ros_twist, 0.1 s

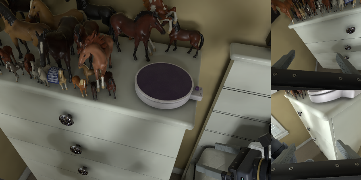R 381 -302 1206, 32 82 -47, 85 -47 -23, 110. L 147 377 1293, 81 29 -50, 9 -92 -39, 110. Camera 18 -160 1790, 68 17 -71, 27 -96 3

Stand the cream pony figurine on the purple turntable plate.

right_twist: {linear: {x: 0.000, y: 0.000, z: 0.000}, angular: {x: 0.00, y: 0.00, z: 0.00}}
right_gripper: {position: 0.110}
left_twist: {linear: {x: 0.000, y: 0.000, z: 0.000}, angular: {x: 0.00, y: 0.00, z: 0.00}}
left_gripper: {position: 0.110}
